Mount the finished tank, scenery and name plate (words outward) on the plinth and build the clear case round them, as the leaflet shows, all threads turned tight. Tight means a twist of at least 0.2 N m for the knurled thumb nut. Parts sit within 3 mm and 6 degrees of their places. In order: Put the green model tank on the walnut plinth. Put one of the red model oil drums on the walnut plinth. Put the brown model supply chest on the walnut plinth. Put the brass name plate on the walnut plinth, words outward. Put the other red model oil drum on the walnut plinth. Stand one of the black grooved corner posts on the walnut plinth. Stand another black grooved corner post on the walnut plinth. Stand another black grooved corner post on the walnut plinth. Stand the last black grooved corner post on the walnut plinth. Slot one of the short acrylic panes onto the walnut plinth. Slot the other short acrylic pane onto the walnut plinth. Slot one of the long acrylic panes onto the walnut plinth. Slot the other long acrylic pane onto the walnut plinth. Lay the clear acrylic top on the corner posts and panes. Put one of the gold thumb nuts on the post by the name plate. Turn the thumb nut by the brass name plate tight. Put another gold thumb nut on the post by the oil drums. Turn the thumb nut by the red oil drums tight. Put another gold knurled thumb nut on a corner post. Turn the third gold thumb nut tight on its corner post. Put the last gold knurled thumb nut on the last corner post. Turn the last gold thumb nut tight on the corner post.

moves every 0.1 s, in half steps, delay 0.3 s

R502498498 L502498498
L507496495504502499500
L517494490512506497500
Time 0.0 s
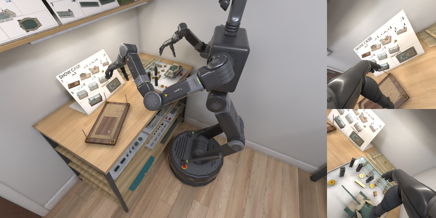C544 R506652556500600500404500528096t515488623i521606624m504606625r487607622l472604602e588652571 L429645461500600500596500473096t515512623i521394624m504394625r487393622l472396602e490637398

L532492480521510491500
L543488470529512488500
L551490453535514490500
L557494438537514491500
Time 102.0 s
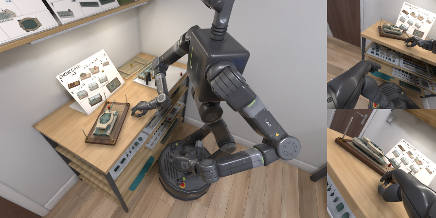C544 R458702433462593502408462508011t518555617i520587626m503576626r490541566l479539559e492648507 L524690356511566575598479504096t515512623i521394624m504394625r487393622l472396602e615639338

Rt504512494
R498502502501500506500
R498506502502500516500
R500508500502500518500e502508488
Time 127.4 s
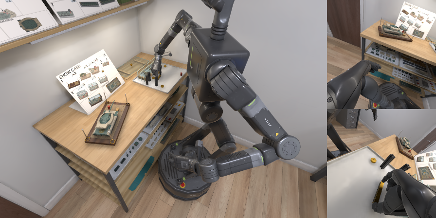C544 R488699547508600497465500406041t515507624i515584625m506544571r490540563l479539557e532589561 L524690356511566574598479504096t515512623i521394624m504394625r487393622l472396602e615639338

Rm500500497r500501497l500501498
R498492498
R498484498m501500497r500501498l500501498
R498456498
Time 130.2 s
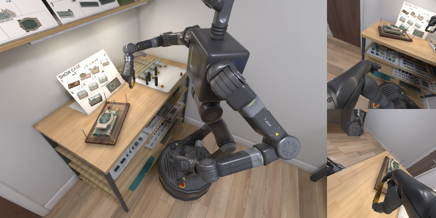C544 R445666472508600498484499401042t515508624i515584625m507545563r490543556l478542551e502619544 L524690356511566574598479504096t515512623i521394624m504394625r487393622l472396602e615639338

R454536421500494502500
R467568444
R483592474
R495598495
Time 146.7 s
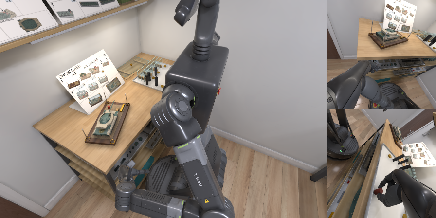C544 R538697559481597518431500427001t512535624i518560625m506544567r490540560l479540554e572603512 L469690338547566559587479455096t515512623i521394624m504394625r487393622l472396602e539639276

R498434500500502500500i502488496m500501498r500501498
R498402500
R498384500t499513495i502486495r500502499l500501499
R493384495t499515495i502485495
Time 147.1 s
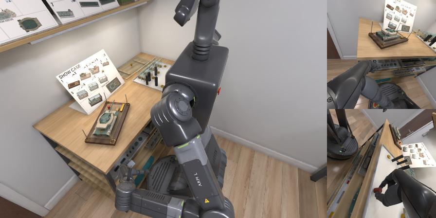C544 R538693559481597518431500427003t519535624i515561626m506544564r490541557l478541552e573600512 L468690338547566559587479455096t515512623i521394624m504394625r487393622l472396602e539639276

R473398481498498500500t500518493i503482493e532434480
R451422462e526448483
R428454445496496501500t500519493i503480492
R415482432496496501500t500519493i504480492
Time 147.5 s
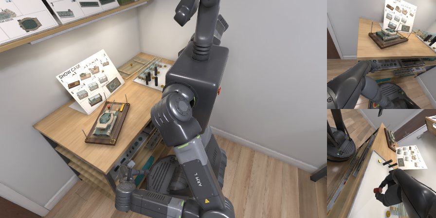C544 R536669558481597518431500428003t518535624i515561625m506545563r490543556l478542551e581581509 L469690338547566559587479454096t515512623i521394624m504394625r487393622l472396602e539639276

R406496427496496501500t500520493i504479492
R406498427496498501500t500520492i504479491
R406498427496496501500t501522491i503477490
R408498427496496502500t502523490i503476489
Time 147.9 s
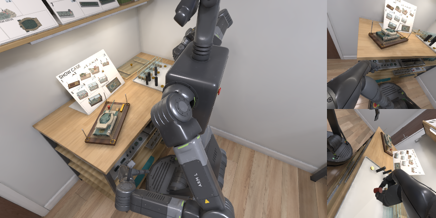C544 R523663547481597516432499426002t518535624i516560625m506545563r490543556l478542551e583576508 L468690338547566559587479455096t515512623i521394624m504394625r487393622l472396602e539640276

R406498425496496502500i503475489
R408498427496498501500i504475489
R406498425496496501500
R406498427496496501500
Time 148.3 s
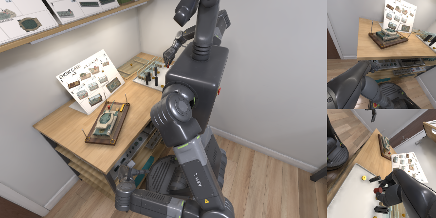C544 R505663533480597513434497425002t516535624i516560625m506545563r490543556l478542551e581577509 L468690338547566559587479454096t515512623i521394624m504394625r487393622l472396602e539640276

R406498427496496502500
R408498429496498502500
R408498427496498501500
R406498427496498501500e440580508
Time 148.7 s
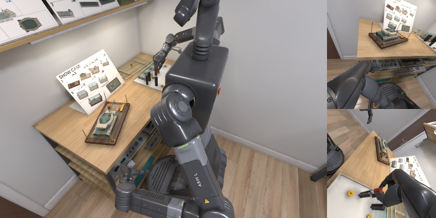C544 R484663516480597510437494423002t516535624i516560625m506545563r490543556l478542551e575590512 L468690338547566559587479455096t515512623i521394624m504394625r487393622l472396602e539640276

R406498427498496500500e432572505
R406498427498496500500e423568500
R408500427496496501500
R408498427
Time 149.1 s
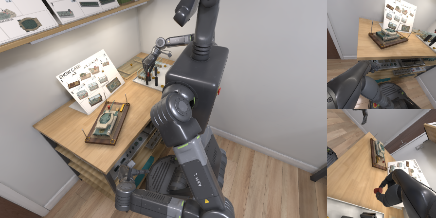C544 R468663503479598507438492422002t516535624i516560625m506545563r490543556l478542551e567603513 L469690338547566559587479454096t515512623i521394624m504394625r487393622l472396602e539639276

R408498427496498501500
R408498427496496501500
R406500429
R406500427498496502500
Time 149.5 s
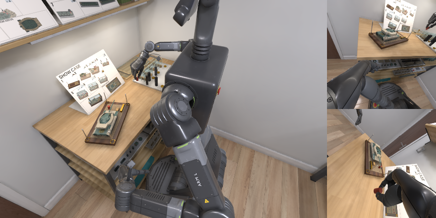C544 R448663486479598504440490421002t516535624i516560625m506545563r490543556l478542551e546619512 L468690338547566559587479454096t515512623i521394624m504394625r487393622l472396602e539639276

R408498427496496502500
R408498427
R408500429496498501500
R411504431496496501500
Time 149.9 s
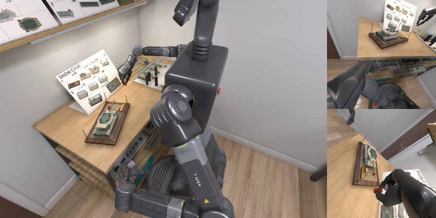C544 R432663473478598502442488419002t516535624i516560625m506545563r490543556l478542551e531624508 L468690338547566559587479455096t515512623i521394624m504394625r487393622l472396602e539639276

R422526439
R435552450
R462584471
R487600490498500502500
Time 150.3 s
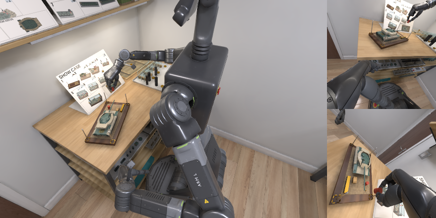C544 R414664459479598498444486418002t516535624i516560625m506545563r490543556l478542551e512627499 L468690337547566559587479455096t515512623i521394624m504394625r487393622l472396602e539639276

R502594502
R502570504
R501538504
hold
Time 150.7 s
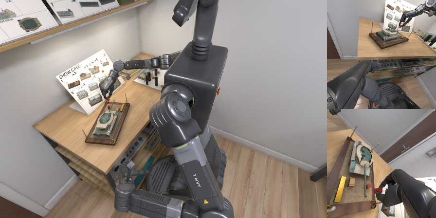C544 R407681453479598497444486418002t516535624i516560625m506545563r490543556l478542551e504633489 L468690337547566559587479454096t515512623i521394624m504394625r487393622l472396602e539639276

hold
hold
Rt502523491
hold
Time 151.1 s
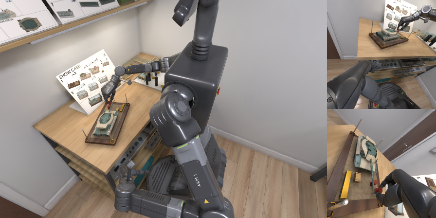C544 R407688453478598497444485418002t516535624i516560625m506545563r490543556l478542551e504637486 L468690337547566559587479454096t515512623i521394624m504394625r487393622l472396602e539639276

hold
R502500504
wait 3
R500500500504492499500
R500502500510480501500
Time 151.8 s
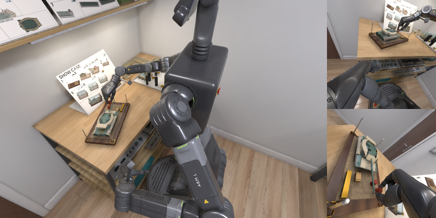C544 R407688454478597497444485418002t516535624i516560625m506545563r490543556l478542551e504637487 L468690337547566559587479454096t515512623i521394624m504394625r487393622l472396602e539639276

R498502500516472502500
R498504502519468504500
R498504502514474502500
R498508502508486501500
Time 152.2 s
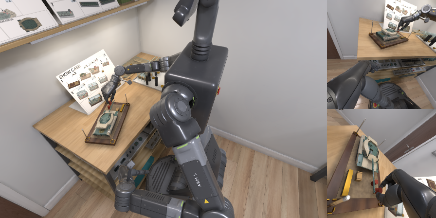C544 R407688454478597500451489413002t516535624i516560625m506545563r490543556l478542551e502635486 L468690337547566559587479454096t515512623i521394624m504394625r487393622l472396602e539639276

R500510500
R500510502
R500508502
R500510502t501523491
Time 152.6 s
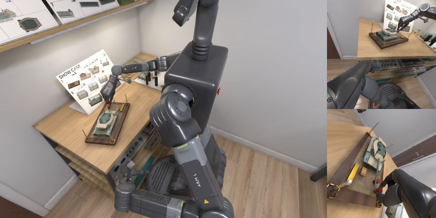C544 R407689454476597505465496407002t516535624i516560625m506545563r490543556l478542551e499634485 L468690337547566559587479454096t515512623i521394624m504394625r487393622l472396602e539639276

R500500502
hold
hold
hold
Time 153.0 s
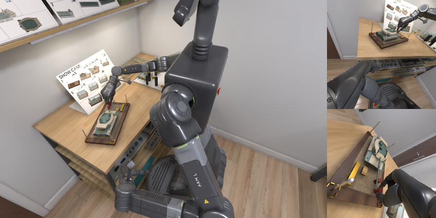C544 R407690454475597505465496407002t516535624i516560625m506545563r490543556l478542551e499634484 L468690337547566559587479454096t515512623i521394624m504394625r487393622l472396602e539639276

hold
hold
hold
R500500500
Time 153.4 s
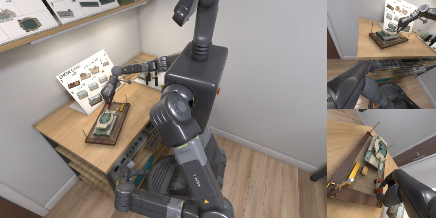C544 R407690454476597505465496407002t515535624i516560625m506545563r490543556l478542551e499634484 L468690337547566559587479454096t515512623i521394624m504394625r487393622l472396602e539639276

R500502498
hold
R502502500
R502500504
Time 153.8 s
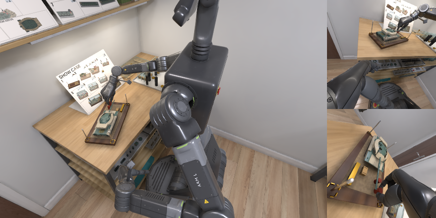C544 R407690454476597505465496407002t515535624i516560625m506545563r490543556l478542551e499634484 L468690337547566559587479454096t515512623i521394624m504394625r487393622l472396602e539639276

R503500506
R501502506
hold
R499504504
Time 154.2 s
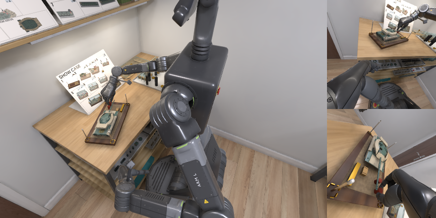C544 R407691454476597505465496407002t515535624i516560625m506545563r490543556l478542551e499635484 L468690337547566559587479454096t515512623i521394624m504394625r487393622l472396602e539639276

hold
R498502502
R498500500
R500500500
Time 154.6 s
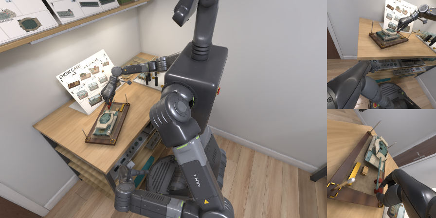C544 R407691454476597505465496407002t515535624i516560625m506545563r490543556l478542551e499635484 L468690337547566559587479454096t515512623i521394624m504394625r487393622l472396602e539639276

R502500500
R502502502
hold
R501502504
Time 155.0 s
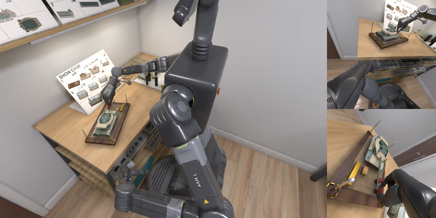C544 R407691454476597505464496407002t515535624i516560625m506545563r490543556l478542551e499635484 L468690337547566559586479454096t515512623i521394624m504394625r487393622l472396602e539639276

hold
hold
Rt502513496i503485495
Rt500501500i500499500
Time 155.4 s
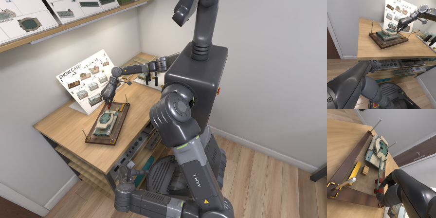C544 R407692454476597505465496407002t515535624i516560625m506545563r490543556l478542551e499635484 L468690337547566559587479454096t515512623i521394624m504394625r487393622l472396602e539639276

Rt500499500i500501500
Rt500499500i499501500
Rt500498500i500501500
Rt500497500i500501500
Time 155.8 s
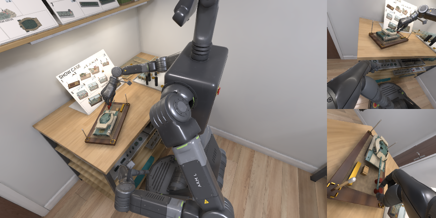C544 R407692454476597505465496407004t515534624i516562626m506545563r490543556l478542551e499635484 L468690337547566559587479454096t515512623i521394624m504394625r487393622l472396602e539639276

Rt500497500i500502499
Ri500503499
hold
hold
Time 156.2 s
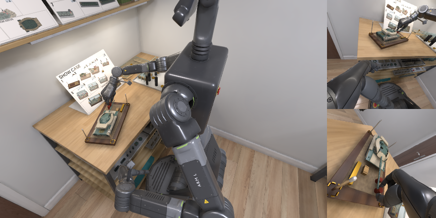C544 R407692454476597505464496407007t514532624i515564626m506545563r490543556l478542551e499635484 L468690337547566559587479454096t515512623i521394624m504394625r487393622l472396602e539639276

hold
hold
hold
R500478500t500495500i499505501m500499505r500499502l500499501
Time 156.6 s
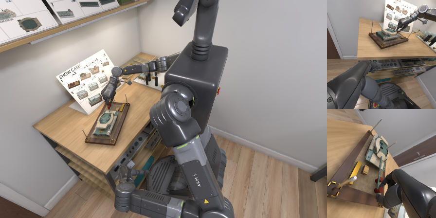C544 R407692454476597505464496407010t514530624i515565625m506545563r490543556l478542551e499635484 L468690337547566559587479454096t515512623i521394624m504394625r487393622l472396602e539639276

R500454500i499506501m500498507r500498506l501498505
R498424502t501496500i500503500m500499508r500499505l500499504
R502406504i500499500r500499503l501499506
R514404518500506498500m500501504r500498504
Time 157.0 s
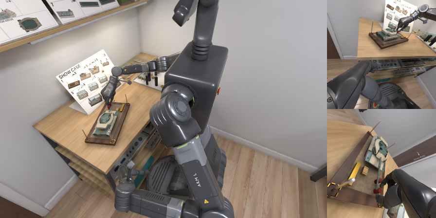C544 R407689454476597505465496407013t514528624i515568625m506544565r490542557l478541551e499634484 L468690337547566559587479454096t515512623i521394624m504394625r487393622l472396602e539639276

R529418539498516496500i500498500m500500502l501499504
R548450560497526494500m500500502r500499503l500500502
R562478577495532493500m500500502r500500502l500500501
R567498584495534491500
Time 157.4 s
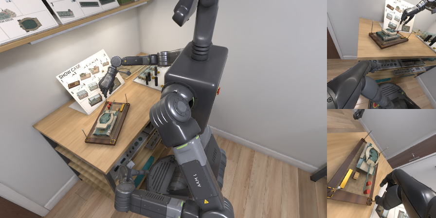C544 R409672456477597506462496408016t515526624i515569626m506543572r490540563l479540558e500628490 L468690337547566559586479454096t515512623i521394624m504394625r487393622l472396602e539639276

R567500584495536493500r500501501
R567500582495536493500
R567500584495536493500
R567500584495534493500
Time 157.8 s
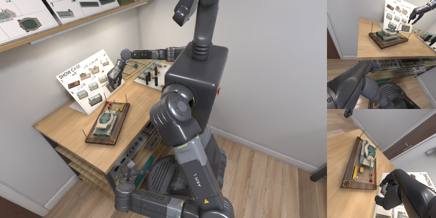C544 R421667471483598508442496418015t515526624i515569625m507543574r490540565l479539559e514626501 L468690337547566559587479454096t515512623i521394624m504394625r487393622l472396602e539639276

R567500584495536493500
R567500584493536493500
R567500584493536493500
R567500584493536493500
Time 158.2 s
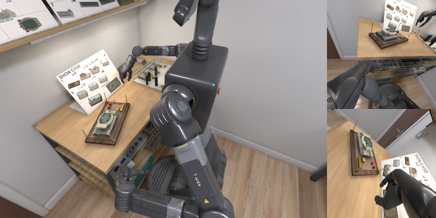C544 R435667488489599508424497435015t515526624i515569625m507543574r490540566l479539559e531623508 L468690337547566559587479454096t515512623i521394624m504394625r487393622l472396602e539639276

R567498584493536495500
R565500583493534495500
R565502585493534495500
R562512579493534495500
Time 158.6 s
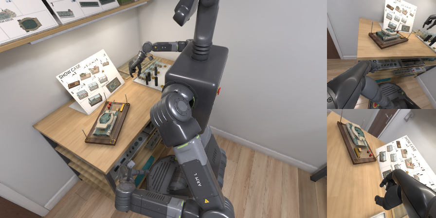C544 R451667507496600504409498460015t515526624i515569625m507543574r490540566l479539559e550615513 L468690338547566559587479454096t515512623i521394624m504394625r487393622l472396602e539639276

R555522570493530495500
R534538544498520496500
R510544519
R498534502
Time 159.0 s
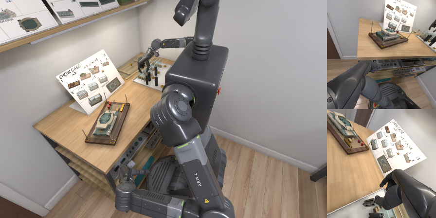C544 R463669521499600501402499480015t515526624i515569625m507543574r490540566l479539559e559609514 L469690338547566559587479454096t515512623i521394624m504394625r487393622l472396602e539639276

hold
hold
hold
hold
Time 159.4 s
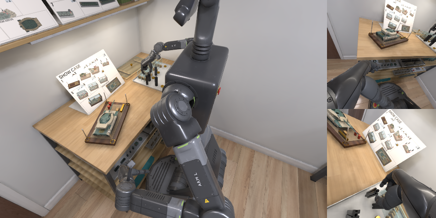C544 R465676525500600500401500486015t515526624i515569625m507543574r490540566l479539559e562609513 L468690338547566559587479455096t515512623i521394624m504394625r487393622l472396602e539639276

R498500498
R496500497
hold
hold
